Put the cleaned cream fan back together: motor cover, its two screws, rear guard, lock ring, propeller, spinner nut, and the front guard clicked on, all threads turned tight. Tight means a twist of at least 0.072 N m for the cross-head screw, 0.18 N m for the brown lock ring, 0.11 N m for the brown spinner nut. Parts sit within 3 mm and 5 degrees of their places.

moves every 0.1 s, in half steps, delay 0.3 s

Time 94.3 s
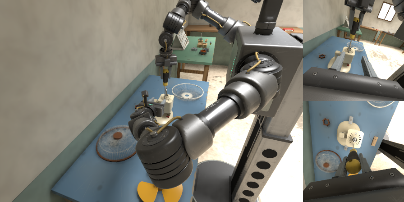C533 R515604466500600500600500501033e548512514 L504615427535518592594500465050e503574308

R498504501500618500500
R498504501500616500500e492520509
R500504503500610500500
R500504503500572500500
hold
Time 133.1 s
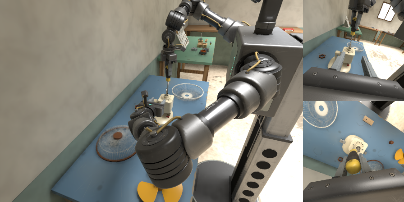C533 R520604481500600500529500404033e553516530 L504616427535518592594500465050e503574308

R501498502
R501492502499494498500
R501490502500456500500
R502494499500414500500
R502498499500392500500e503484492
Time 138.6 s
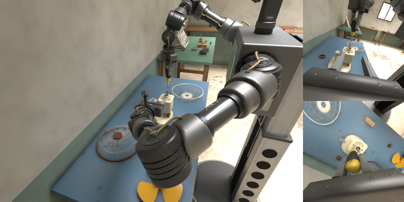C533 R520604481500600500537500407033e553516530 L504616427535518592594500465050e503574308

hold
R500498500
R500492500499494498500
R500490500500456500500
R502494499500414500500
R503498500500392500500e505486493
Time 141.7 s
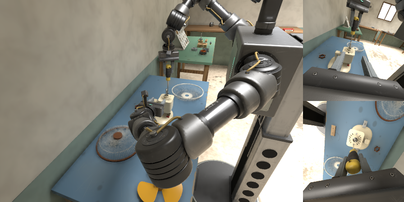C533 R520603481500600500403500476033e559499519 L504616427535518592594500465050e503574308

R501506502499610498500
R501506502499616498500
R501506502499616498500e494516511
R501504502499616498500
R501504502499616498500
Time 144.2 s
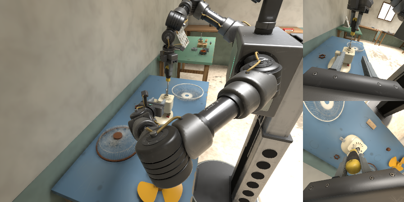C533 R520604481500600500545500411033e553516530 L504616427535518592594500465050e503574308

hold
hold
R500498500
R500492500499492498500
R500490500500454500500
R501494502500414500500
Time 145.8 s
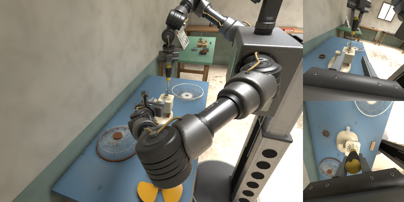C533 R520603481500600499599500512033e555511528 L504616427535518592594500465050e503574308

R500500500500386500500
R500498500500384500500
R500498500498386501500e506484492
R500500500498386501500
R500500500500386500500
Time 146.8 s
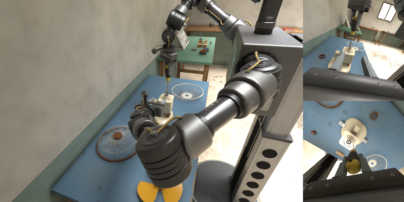C533 R520603481500600500443500583033e557504523 L504616427535518592594500465050e503574308

R501500502500384500500
R501500502500392500500
R502506499500430500500e501494489
R502512499500480500500
R500510500500542500500
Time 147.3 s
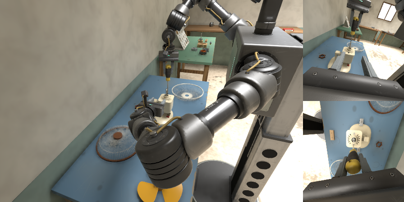C533 R520603481500600500400500495033e559500520 L504616427535518592594500465050e503574308

R500506500499588498500
R500506503499612498500e493516514
R500504503499616498500
R501504502500616500500
R503504500500616500500
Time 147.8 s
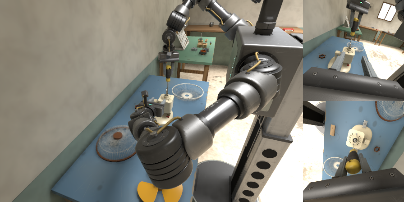C533 R520604481500600500400500494033e558501519 L504615427535518592594500465050e503574308

R501504502500616500500e494514511
R500504500499616498500
R500504500499618498500
R500504500500618500500
R501504502500616500500e494514508
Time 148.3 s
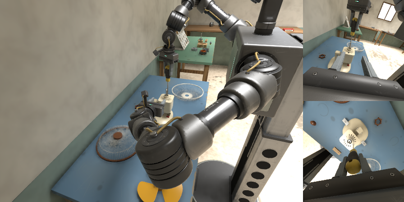C533 R520604481500600500442500581033e557504523 L504616427535518592594500465050e503574308

R501504502499616498500
R501504502499618498500
R500504500499618498500e494516508
R500504500500616497500
R502504499502616499500
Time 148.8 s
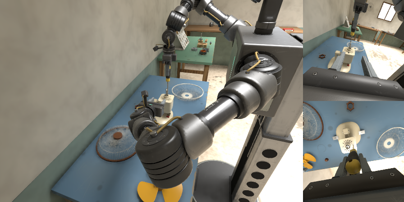C533 R520604481500600500540500592033e556508526 L504615427535518592594500465050e503574308

R502504499500618500500
R501504502499618498500e495516510
R501504502499618498500
R501504502499616498500
R500504500499616498500e495516507
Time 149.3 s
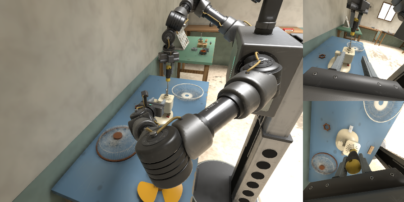C533 R520604481500600500599500513033e554512528 L504616427535518592594500465050e503574308

R500504500499616498500
R502504499500618500500
R500504500500610500500
R500504500499572498500
hold
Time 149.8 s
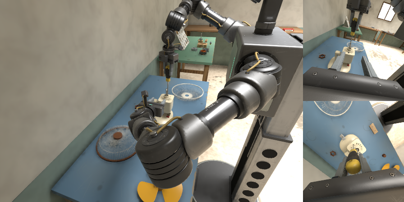C533 R520604481500600500563500422033e553515529 L504616427535518592594500465050e503574308

hold
hold
R501498502499502498500e503494500
R501492502499496498500
R500490500500456500500
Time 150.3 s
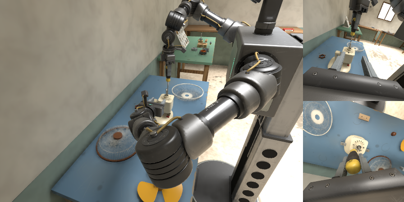C533 R520604481500600500516500401033e552517530 L504616427535518592594500465050e503574308

R502494499500414500500
R502498499500390500500e505484493
R500500500500386500500
R501498502500386500500
R501500502500386500500e508484493
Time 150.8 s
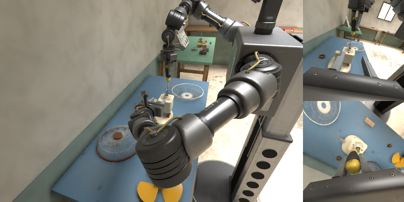C533 R520603481500600500553499415033e553515530 L504616427535518592594500465050e503574308

R501500502498386501500
R500498500498384501500
R500498500500386500500
R500500500501386502500e505482488
R500500500500386503500
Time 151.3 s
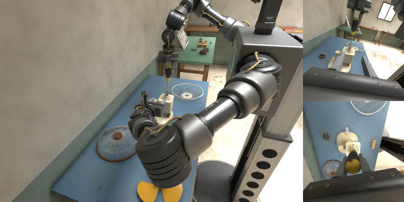C533 R520603481500600499600500502033e555511528 L504616427535518592594500465050e503574308

R500498500498384501500
R501498502500386500500e505486490
R501500502500384500500
R500500500500386500500
R500500500500386500500e505484488
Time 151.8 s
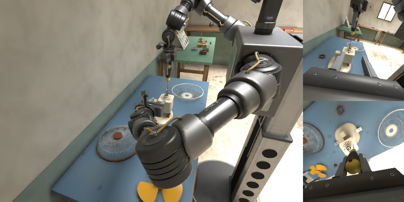C533 R520603481500600499550500586033e556508526 L504616427535518592594500465050e503574308

R500498500500384500500
R500498500500386500500
R500500500498386501500
R500500500498386501500e508484488
R500498500500384500500
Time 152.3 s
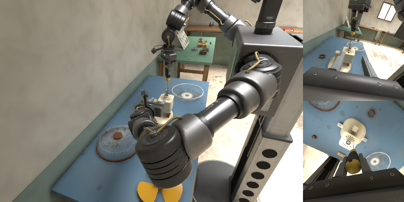C533 R520603481500600500452500588033e557504523 L504616427535518592594500465050e503574308

R500498500500384500500
R502498499500384500500
R500500500500394500500e504486486
R500506500500430500500
R500512500500478500500
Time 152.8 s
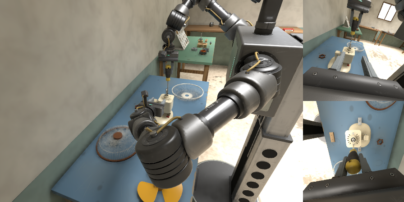C533 R520603481500600500400500505033e559501520 L504616427535518592594500465050e503574308

R500510500500536500500
R501506502500580500500
R501506502500602500500e495514512
R501506502499608498500
R501506502499608498500
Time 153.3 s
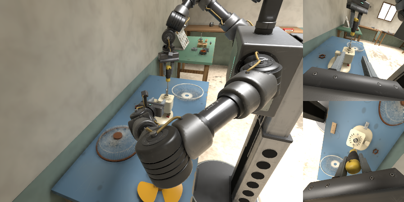C533 R520604481500600500402500482033e558500519 L504616427535518592594500465050e503574308

R501506502499608498500
R501504502500606500500e495514510
R501504502500606500500
R501504502500608500500
R500504500499606498500e494514508
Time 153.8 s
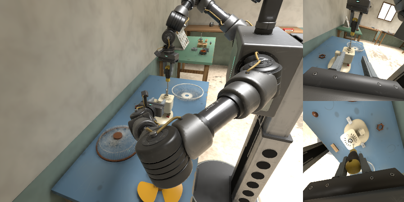C533 R520604481500600500427500568033e557504522 L504616427535518592594500465050e503574308

R500504500499608498500
R500504500499606498500
R503504500500608500500
R503504500500608500500e494514508
R501504502499608498500
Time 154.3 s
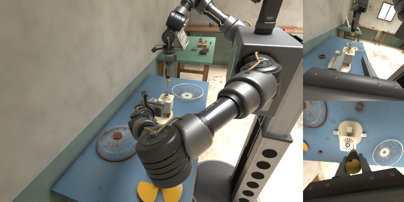C533 R520604481500600500512500599033e556506524 L504616427535518592594500465050e503574308

R500504500499600498500
R500504500499568498500
hold
hold
R500504500499504498500
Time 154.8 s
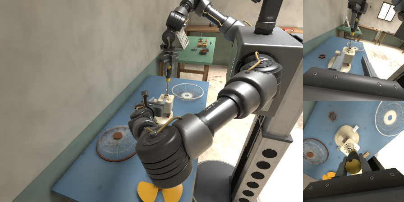C533 R520604481500600500584500554033e555510527 L504616427535518592594500465050e503574308

hold
hold
R503482500e510484497
R503462500500500500500
R500450500500492503500
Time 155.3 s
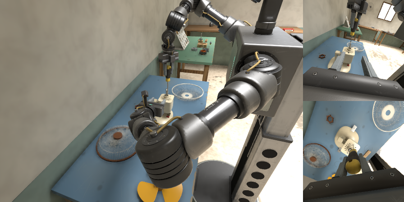C533 R520604481500600500587500549033e555511527 L504616427535518592594500465050e503574308

R502462499499480508500
R499484498499470514500
R496496501499466514500
R494500502499464514500
R496500501497462515500
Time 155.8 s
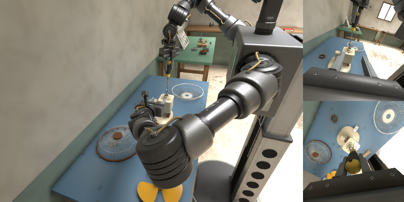C533 R520597481496600499582504557033e559505527 L504615427535518592594500465050e503574308

R499498498499462517500
R499498498499464517500
R497498497497464515500e515500521
R496500498499464514500
R496500498497462515500
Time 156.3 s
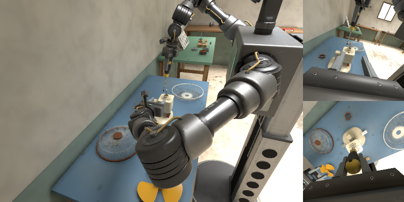C533 R519597481483598495558514580033e562505532 L504616427535518592594500465050e503574308

R499500498497462515500
R499498498497464515500
R500500497499464517500
R499502496499464517500
R498504494499464514500
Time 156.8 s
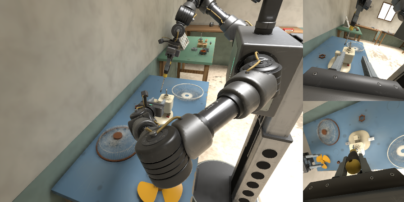C533 R518597481473595486526522594033e566507539 L504616427535518592594500465050e503574308

R496504493499464514500
R498506491499462514500e511520525
R499508490497462515500e510522523
R501510489497464515500
R501510486499464517500
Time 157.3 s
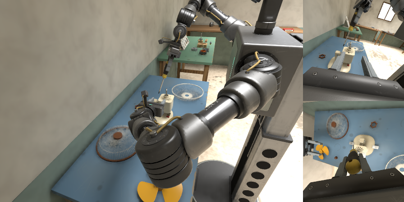C533 R517598479467591475491524597033e569512546 L504616427535518592594500465050e503574308

R503510485499464517500
R501510483497462515500
R503512485497464515500
R503512485497464515500
R504510483497464515500
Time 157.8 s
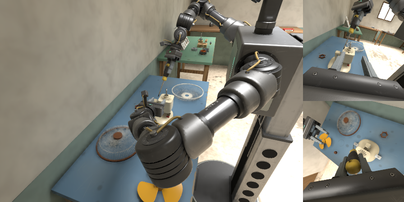C533 R517600476465585462456521588033e571519552 L504616427535518592594500465050e503574308

R504510483497462515500
R504510483499462517500e501524510
R504510483499464517500e500518506
R505512485499464514500e497522505
R505512485499464514500
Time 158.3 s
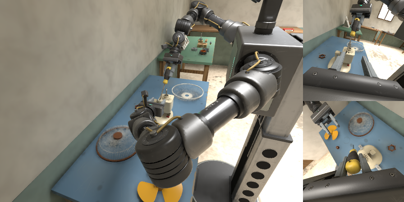C533 R518603471468580449428514567033e571528557 L504616427535518592594500465050e503574308

R504514483497464515500 L501500502
R503526482498472513500 L505502515
R499536480498482507500 L512506529
R496536483500492503500 L519510550
R495532485 L525512566
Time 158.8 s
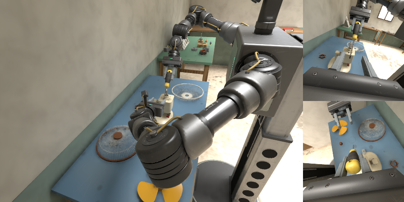C533 R519607467475575439409503541033e570534559 L504616428535518592594500465050e503574308

R498518491 L527512574
R499506498 L528514576
L527512572e474524565
L525512563e477518559
L522510553
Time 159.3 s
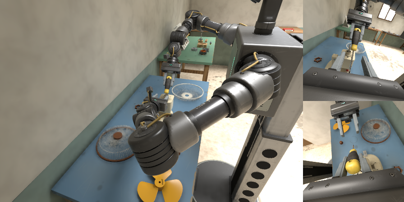C533 R518614463477575438407501536033e565541557 L510619443535518592593500464050e498579319

L518508545
L513506534
L510504523
L505502512
L501500504
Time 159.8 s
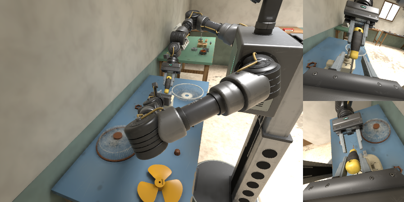C533 R518614464477575438407501536033e565541557 L516621457535518592593500464050e492584333

hold
hold
hold
L500500500500500500465
hold
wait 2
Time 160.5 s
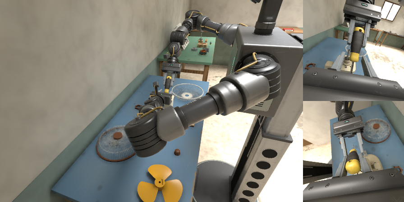C533 R518614464477575438407501536033e565541557 L516622460535518592594500465050e492586336

R503500500500498500500
hold
hold
hold
R502500499500498500519
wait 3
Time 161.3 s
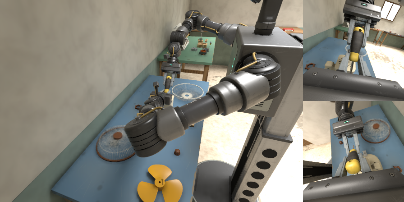C533 R518614464477575438407501536033e565541557 L516622460535518592594500465026e492586336

R500500500500500500500
hold
R502492506
R507478518
R512460532e537468521
R518444545e553458528
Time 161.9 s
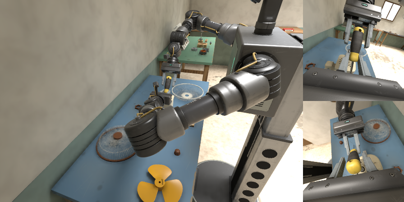C533 R518614464478575438406501535052e565541557 L516622460535518592594500465026e492586336

R523448557500504500476
R525470560499512498500
R529502562495522497500 L498498489
R532532562493532495500 L490494469500502500500
R533550564492538494500 L489500457498508504500
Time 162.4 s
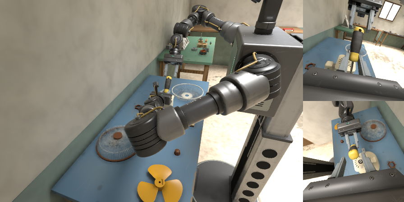C533 R522604474476575438407501537041e576534563 L516622460535518592593500465026e492585336

R534552561493538495500e575546538 L500516457495516510500
R535554562493538495500e581546536 L513532463492524515500
R535554565492538497500e583548529 L518542469490530516500
R535552565492538497500 L519544473489532518500
R535554565493538495500 L522546473487534519500
